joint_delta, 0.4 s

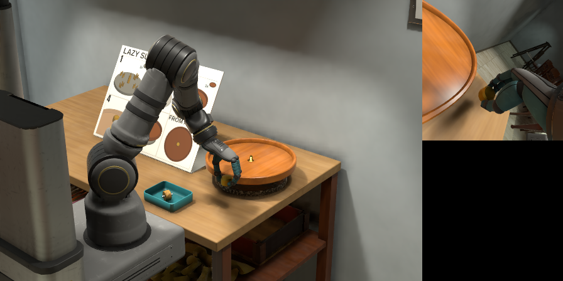R joints 38 28 58 123 115 -72 -39, 411 -22 80, 0 0 -100, 12 -99 0, 23, tips 13 21 104, 20 58 106, 5 55 105. Torso joints 480. Base. Camera -805 -1039 917, 68 60 -42, 65 -76 -1

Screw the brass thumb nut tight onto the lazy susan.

R572424560523480592333485t503522493i499489497m500490496 B500500500
